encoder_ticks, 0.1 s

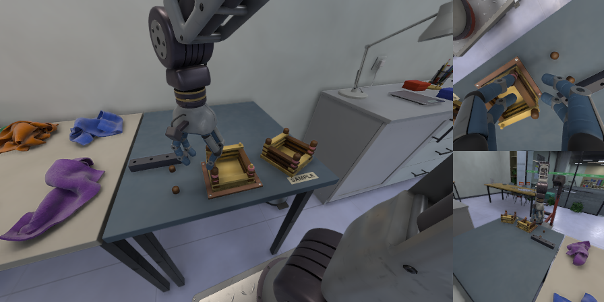R joints -22 -7 124 0 63 -33, 633 123 111, 0 -1 -100, 58 82 -1, 44, tips 18 -30 146, 18 30 146, -18 30 146, -18 -29 146. Torso joints 192. Base. Head -20 39. Camera 330 161 375, 73 -27 -63, -34 -94 0
1803,1964,3464,2045,2767,1672,44,18,-30,146,18,30,146,-18,30,146,-18,-29,146,192,0,0,2048,1820,2491

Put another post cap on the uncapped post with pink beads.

1762,1988,3445,2050,2759,1807,47,18,-31,146,18,31,146,-18,31,146,-18,-31,146,192,0,0,2048,1820,2491
